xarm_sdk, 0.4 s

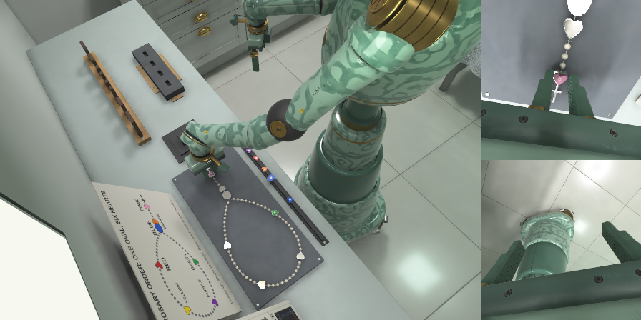R 365 -191 960, 0 0 -100, 0 -100 0, 110. L 442 265 891, -1 0 -100, 70 71 -1, 21. Base. Camera 145 757 1895, 18 -47 -86, -97 -21 -9
right.set_servo_cartesian([365.5, -190.8, 960.1, 180.0, 0.1, 0.0])
right.set_gripper_position(850)
left.set_servo_cartesian([441.8, 265.4, 891.5, -179.7, -0.3, 135.5])
left.set_gripper_position(164)
base.move(0.0, 0.0, 0.0)

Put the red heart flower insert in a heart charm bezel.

right.set_servo_cartesian([364.6, -191.3, 960.4, 180.0, 0.0, 0.0])
left.set_servo_cartesian([441.1, 264.4, 893.1, -179.8, -0.1, 135.5])
left.set_gripper_position(241)
